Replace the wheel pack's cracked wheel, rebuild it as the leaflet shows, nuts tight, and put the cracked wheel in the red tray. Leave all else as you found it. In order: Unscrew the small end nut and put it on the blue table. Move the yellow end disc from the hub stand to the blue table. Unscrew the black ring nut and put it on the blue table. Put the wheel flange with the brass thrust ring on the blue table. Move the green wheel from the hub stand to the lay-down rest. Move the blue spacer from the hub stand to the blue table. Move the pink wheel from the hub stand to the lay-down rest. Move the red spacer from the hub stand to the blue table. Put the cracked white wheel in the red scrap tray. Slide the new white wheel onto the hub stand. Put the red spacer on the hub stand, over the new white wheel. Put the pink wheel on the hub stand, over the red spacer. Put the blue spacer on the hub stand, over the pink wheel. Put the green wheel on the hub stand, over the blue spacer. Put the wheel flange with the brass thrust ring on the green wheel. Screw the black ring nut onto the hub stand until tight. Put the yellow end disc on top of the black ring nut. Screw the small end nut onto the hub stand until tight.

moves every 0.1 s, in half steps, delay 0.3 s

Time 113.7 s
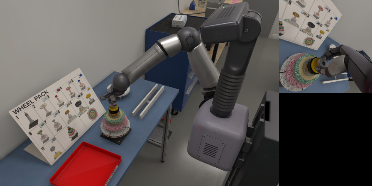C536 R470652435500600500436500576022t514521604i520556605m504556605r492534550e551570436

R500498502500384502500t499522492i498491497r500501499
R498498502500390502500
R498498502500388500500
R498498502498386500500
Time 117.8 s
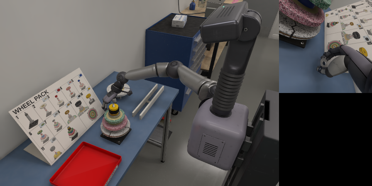C536 R459696472501600499413500450022t513522604i520556605m505558605r492537547e547629472

hold
hold
Rt500511497i499495499m500493498
Rt500501500i500500501m500499500
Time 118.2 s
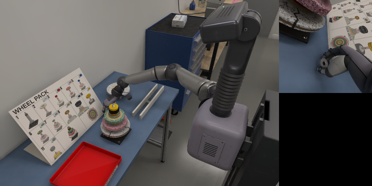C536 R459699472500600500413500451022t513522604i520556605m505558605r492537547e546630472

Rt500499500i500502500m500501500
Rt500498500i500503500m500503500
Rt500497500i500504500m500504500
Rt500492500i500508500m500508500r500499502
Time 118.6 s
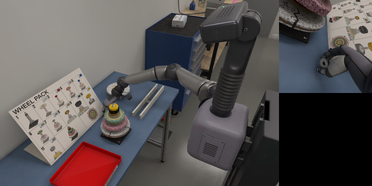C536 R459699472500600500413500451025t512520604i520557606m505559606r492537547e546630472

Rt500485500i500514500m500514500r500499504
Rt500487500m500511500r500499504
Rr500499505
Rr500499504
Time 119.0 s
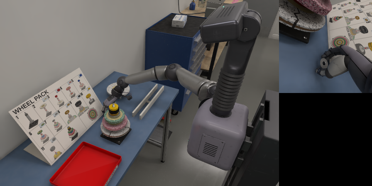C536 R459699472501600500413500451040t512513605i520566606m505567606r492536548e546630471

Rm501501500r500499504
hold
Rr500499502
hold
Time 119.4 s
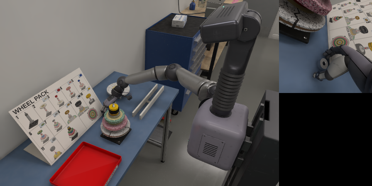C536 R459699472501600500413500451056t512505604i520573605m505573606r492535554e546630472

R500482498
R500458498
R503430490
R509410475500502500500e528448513
R516396450500504500500
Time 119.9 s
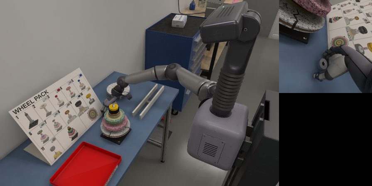C536 R459696472501600500413500451056t512504604i520573605m506574606r492534556e546629472

R522390427500506500500
R526390411500506500500
R529390402500508500500
R531390400500508500500e533422488
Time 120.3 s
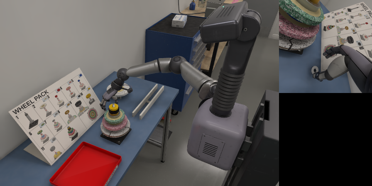C536 R461679465500600500412500453056t512504604i520573605m506574606r492534556e552617474

R531390402498508500500
R530404406498506500500
R527430416500506498500
R519472437500504498500
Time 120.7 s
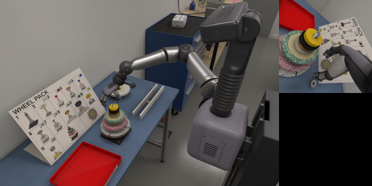C536 R467659448500600500410500457056t512504604i520573605m506574606r492534556e559602472

R510518465
R502538486
R500530496
hold
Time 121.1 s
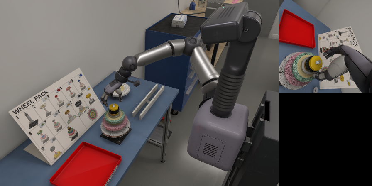C536 R470652436500600500408500460056t512504604i520573605m506574606r492534556e560594469

hold
hold
hold
R500498498t500509500i500492500m500492500
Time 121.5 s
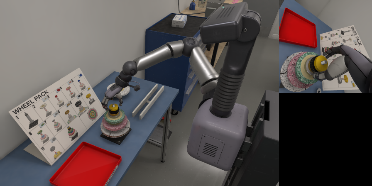C536 R470656436500600500408500460056t512504604i520573605m506574606r492534556e560595469

Rt500513500i500489500m500488500
Ri500489500m500488500
Rt500502500i500499500m500499499
Rt501507499i500498499m500498498r500500499
R500494496t501514498i499495499m499495498r500500497
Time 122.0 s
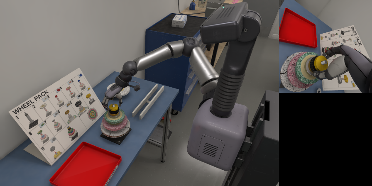C536 R470656436500600499408500460040t512513605i520565606m506566606r492534556e560595469

R500476496t501517497i499492499m499492498
R500454496t501517497i499491499m499491499
R502434498i499490498m500490498r500500498
R502428502r500500498
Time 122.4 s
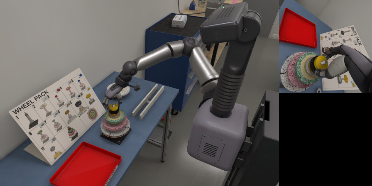C536 R470655435500600499408500460038t513515604i520565605m505565605r492534554e560595469

R505454526r500500498e517502508
R510492551e521522522
R515544577t501518496i499492499m500492498r500500498
R516580591
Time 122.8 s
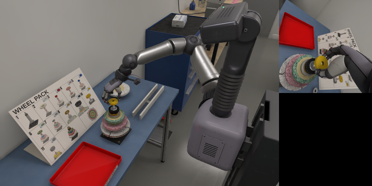C536 R471644436500600500408500460037t513514605i520563605m505564605r492534551e562592468

R518602591
R518612587r500501498
R517616581
R515620577502502500500
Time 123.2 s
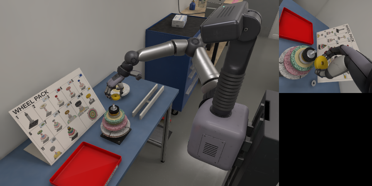C536 R473653450500600499409500460037t513515604i520564605m505564605r492534549e566601474

R514622573e502568518
R514622567t500517497r500501499
R512614549
R507600529
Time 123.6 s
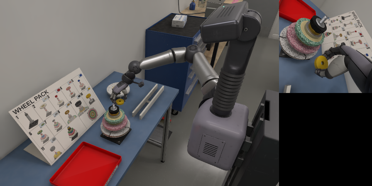C536 R476674465500600499408500460037t513515604i520564605m505564605r492535548e567612478

R503574510
R500550502
R500524498
hold
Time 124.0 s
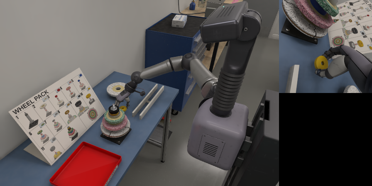C536 R478695474501600500408500460037t512514605i520564605m505564605r492536547e565622479

hold
Rt501513498i500494499m500494499r500501500
Rt500505500i500498500m500498500r500501500
Rt500499500i500501500m500501500r500499500
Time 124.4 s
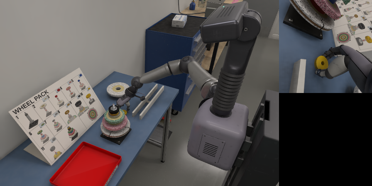C536 R477699474500600500408500460037t512514605i520564605m505564605r492536547e564624479

Rt500498500i500502500m500502500r500499500
Rt500497500i500504500m500504500
Rt500496500i500505500m500505500
Rt501488500i500513500m500513500r500499504
Rt501487499i499514499m500514499r500498505
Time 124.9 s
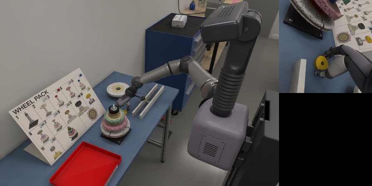C536 R478699474500600500408500460041t512512605i520565605m505565605r492535547e564624479

Rt501492499i499512499m500513499r500498505
Rt500499500i500502500m500509500r500500505
R500498498i500497500
Rm500501500
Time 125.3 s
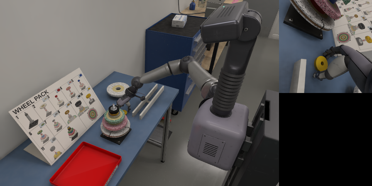C536 R478699474500600500408500460064t512501605i520578605m505577605r492534551e564624479

R500492498m500499500
R500470498m500497500r500500501
R499442494500502502500m500495501
R498414478500514502500m500495501
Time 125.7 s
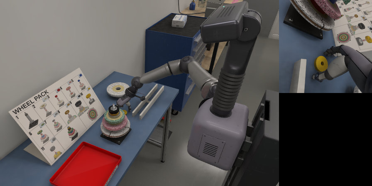C536 R478699474500600500408500460066t512502605i519577605m505583605r492534555e564623479

R493398457500528500500e515424490
R486394433500544498500m500498500
R484396415500556498500
R484398407500564500500
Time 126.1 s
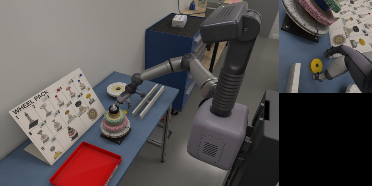C536 R477689472499600500406499465063t512502605i519577605m505578605r492534555e567615479

R485398407500568500500
R487406417500572500500
R488422431500574500500
R492442447500574500500
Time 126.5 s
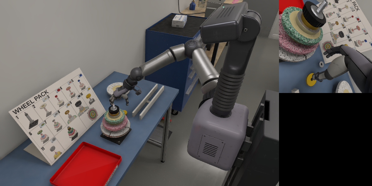C536 R474670458500600500400500498062t512502605i519577605m505577605r492534555e562588466

R494458462500574502500e470452409
R495470472498574502500
R495476476500574500500
R496480478500572500500
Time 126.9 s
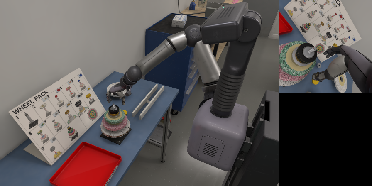C536 R473657446501600501410500543062t512502605i519577605m505577605r492534555e556572444

R496482480500572500500
R496482482500572500500
R498484482500572500500e461510454
R498484482500570500500
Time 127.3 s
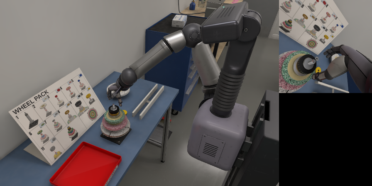C536 R472652442500600500438500579062t512502605i519577605m505577605r492534555e550569432

R498484484500570500500
R496484484500572500500
R498486484500572500500
R498490484500572498500e455534475
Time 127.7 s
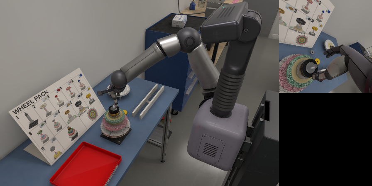C536 R471649439500600500480500598062t512502605i519577605m505577605r492534555e543571423

R498496486500570498500e454540483
R499518488500556500500e459538491
R499542492500534500500e466534500
R500558496500516500500e473530509
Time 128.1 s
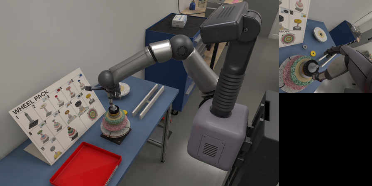C536 R471647437500600500525500597062t512502605i519577605m505577605r492534555e535577418

R500564498e477528509
R502548498e485520506
R502526498
hold
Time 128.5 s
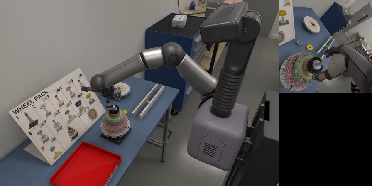C536 R470655435500600500545500589062t512502605i519577605m505577605r492534555e529583419

hold
hold
hold
hold
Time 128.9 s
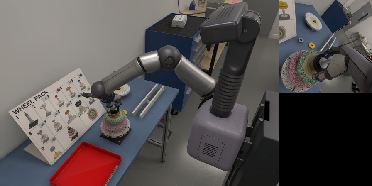C536 R470660435500600500545500589062t512502605i519577605m505577605r492534555e528584419

R500498500
hold
hold
R502498500
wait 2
R500498498502500500500t500504500i500492501m500494500
Rt500510500i500486501m500488500
R502498498502498500500t500510500m500488500
Rt500510500i500490500m500489500
Rt501505500i500497499m500497499
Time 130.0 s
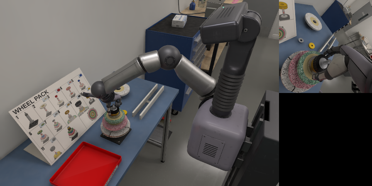C536 R470660436500600500545500589057t512503605i519573605m505574605r492534555e528584419

R500498498500496500500t502523496i499489498m500490497r500500498
R500498498500494500500t503539488i498481495m500482493
R500498498500490500500t504544485i498478494m500479492r500500497
R500498498500482500500t504544483i498475493m499477492
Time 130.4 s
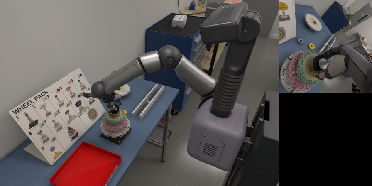C536 R470660436500600501544499590046t513508605i520567606m505567606r492534555e528584418

R500498498500472500500i498474493m499476492r500500498
R500498500500464500500r500500498
R500498500500460502500r500500498
R498498498500460502500
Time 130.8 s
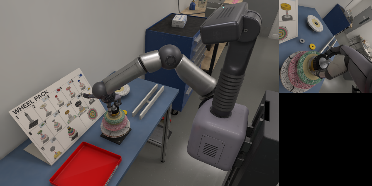C536 R470660435500600500537500593043t514511605i520567605m504566605r492534552e530582419

R496498498500460500500t497544483m502479492r500500498
R496498498500460500500e520482514
R496498498500458500500t494544483r500501498
R496498498500458500500
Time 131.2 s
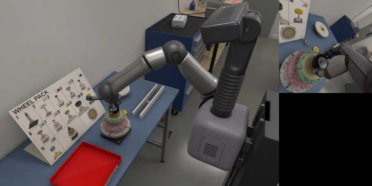C536 R471660436500600500515500599042t520511605i519567605m503564605r492534550e534578419

R496498496500456500500t493544483r500501498
R498498498500446500500t496543484i498476494m501480493
R500498498500430500500t499539487i498478495m500480494r500501499e538478532
R502498500500408500500t504537488i497480495
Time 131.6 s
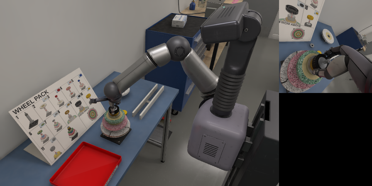C536 R471660436500600500490500600043t514510605i520566605m504565605r492535548e537575421

R504498500500388500500t507537489e558480572
R504498500500376500500t508535491i497482496m499481494
R504498500498374500500t507534491m499482494
R504498500498382500500e554536625
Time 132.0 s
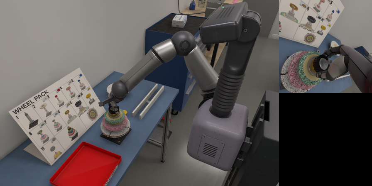C536 R470660435500600500446500584042t506510604i521565605m506566605r492536547e545571429

R502498498500394500500e548566640
R502498498500402500500t506541486i497478494m500479492
R502498500500404500500t507544484i497476493m500477492
R502498500500404500500t507539488i497479495m500480494
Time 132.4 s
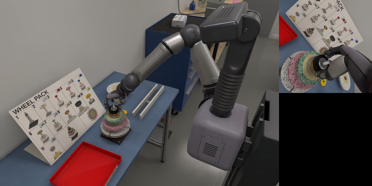C536 R470660435500600500403500523043t509510604i521565606m505566605r492536547e555576450

R502498500500398500500t506533491i497483496m499483495
R502498500500392500500t507535491i496482496
R502498500500384500500t506540487i496479494m499480493
R502498500500376500500t506545483i497475493m499478492
